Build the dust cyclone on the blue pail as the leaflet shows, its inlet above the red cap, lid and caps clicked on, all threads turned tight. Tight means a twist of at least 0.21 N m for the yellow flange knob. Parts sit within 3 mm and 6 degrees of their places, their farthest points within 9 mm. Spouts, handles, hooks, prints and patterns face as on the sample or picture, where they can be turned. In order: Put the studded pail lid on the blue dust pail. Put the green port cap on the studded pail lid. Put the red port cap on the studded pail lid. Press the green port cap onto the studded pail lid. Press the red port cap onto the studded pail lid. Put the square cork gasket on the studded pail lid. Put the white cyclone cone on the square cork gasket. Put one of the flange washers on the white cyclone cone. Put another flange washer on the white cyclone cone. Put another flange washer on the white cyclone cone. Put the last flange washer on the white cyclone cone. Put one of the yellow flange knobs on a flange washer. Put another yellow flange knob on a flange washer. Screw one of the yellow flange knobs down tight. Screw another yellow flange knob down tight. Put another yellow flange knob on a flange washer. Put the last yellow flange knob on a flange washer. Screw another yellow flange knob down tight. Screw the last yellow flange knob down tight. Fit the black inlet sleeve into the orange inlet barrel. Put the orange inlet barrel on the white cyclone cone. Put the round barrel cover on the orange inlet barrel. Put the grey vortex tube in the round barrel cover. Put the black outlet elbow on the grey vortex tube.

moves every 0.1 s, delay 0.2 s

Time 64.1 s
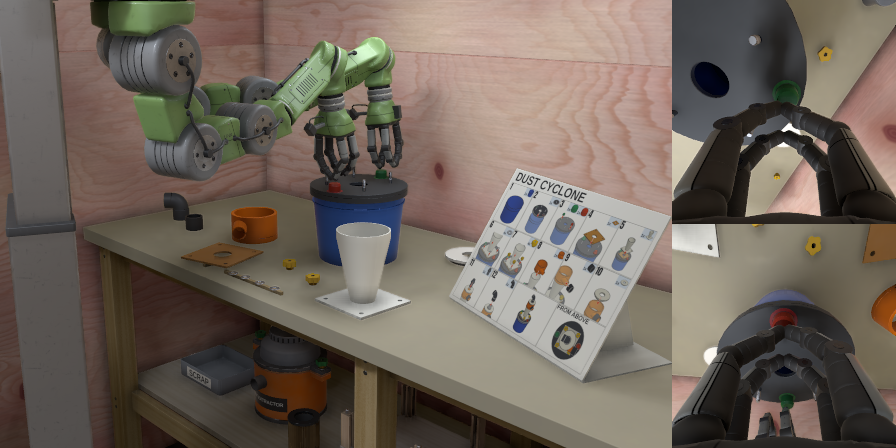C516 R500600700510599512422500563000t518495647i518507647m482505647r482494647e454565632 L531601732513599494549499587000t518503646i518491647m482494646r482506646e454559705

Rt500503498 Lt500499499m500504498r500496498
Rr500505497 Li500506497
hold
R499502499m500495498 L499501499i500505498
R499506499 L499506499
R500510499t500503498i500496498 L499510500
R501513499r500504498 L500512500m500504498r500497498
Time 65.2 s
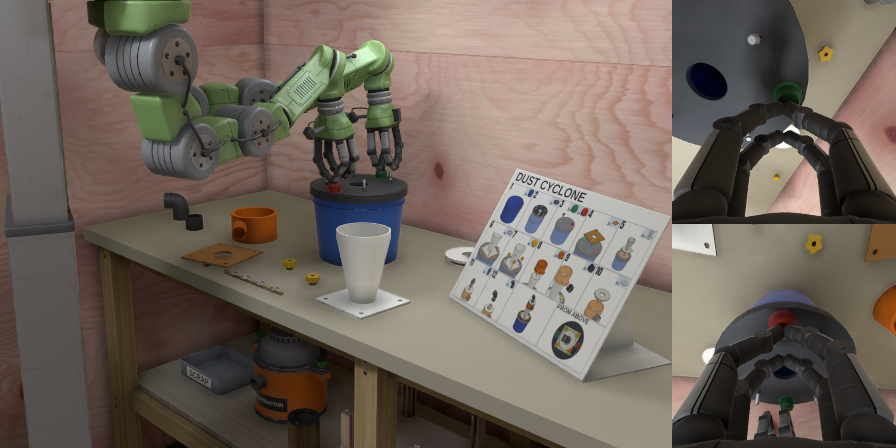C516 R500602701511599513422500563000t518494645i518507645m482506646r482493646e454566632 L531603732514599495548497587000t518505645i518493645m482494646r482507646e454560706

R502534502m500486494 L501534503
R502532502r500513494 L501531503i500513497r500488495
R502525502 L500525502t500492499r500487495
R501516501 L499515501
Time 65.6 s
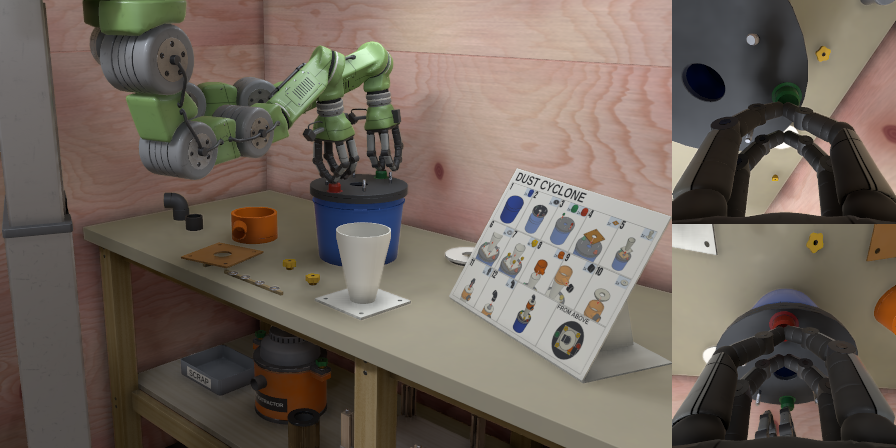C516 R500603700511598514422500563000t518496643i518506644m482505646r482494646e455567633 L531603732515599498548495587000t518503643i518493643m482495646r482506645e455561706

R498511498 L497511500
R495510496t501508498i500486496r500514493 L494510497
R492510493r500514494 L491510493
R490510490 L488510491t501492497i500513495
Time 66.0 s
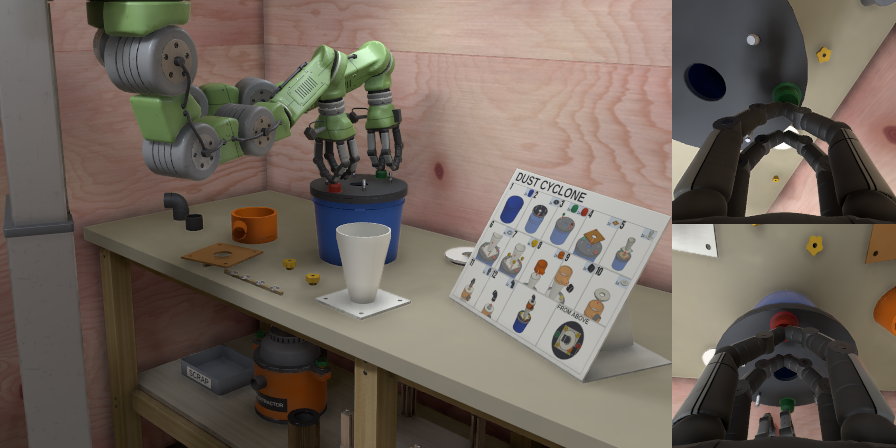C516 R500603700510599512422500563000t517496644i518506644m482505646r482494646e454566633 L531603732513599497548497587000t518503645i518493645m482494646r482506646e454560705

R489511489 L488510490
R491511491 L491511491
R494509494 L494509493
R497506496 L497506496
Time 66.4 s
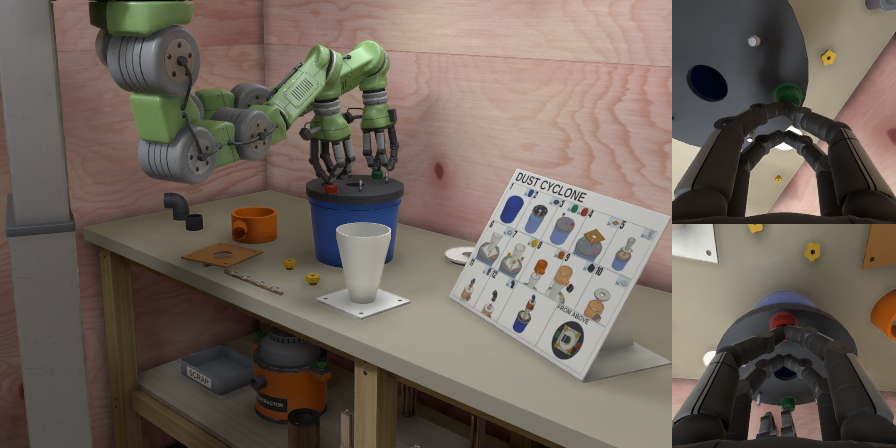C516 R497602698510599513422500563000t517496645i518506645m482505647r482494646e452568630 L527603730514599496549497587000t518504646i518494645m482494646r482506646e451563703

R499500498 L499500498
R499491498 L499491498
R498488498 L498487498
R497491498
